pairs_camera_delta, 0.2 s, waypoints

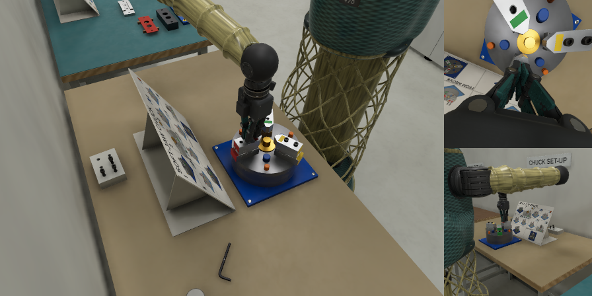R 83 -42 908, -1 65 76, 57 62 -53, 3. Base. Camera 832, 1 -65 -76

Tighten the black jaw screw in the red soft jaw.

position x=+0 y=+0 z=+0 rotation rx=-0.3 ry=+30.9 rz=+35.4 grip=-3 | base forward=+0 left=+0 turn_left=+0.0
